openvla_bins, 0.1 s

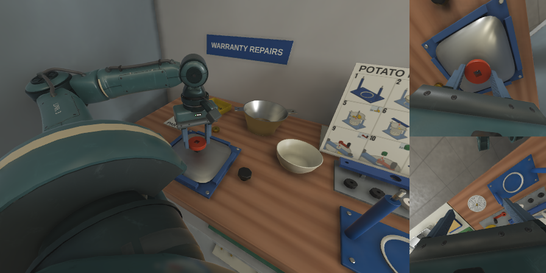R 478 146 31, 0 79 61, -58 -50 65, 110. L -24 15 504, 0 79 61, -95 20 -25, 55. Base. Head 55 38. Camera 1189, 0 -79 -61

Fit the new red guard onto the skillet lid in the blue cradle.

128 128 128 128 128 128 255 127 132 131 128 128 128 106 128 128 128 128 128
